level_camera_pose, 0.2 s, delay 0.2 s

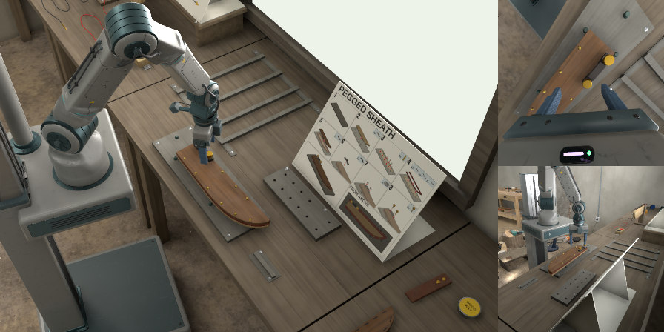R -131 1291 1203, 0 100 0, 19 0 98, 77. Base. Camera 2190, -1 75 66, 100 1 0
R467823551500600500519500598077 B500500500

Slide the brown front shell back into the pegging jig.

R469823545500600500549500587088
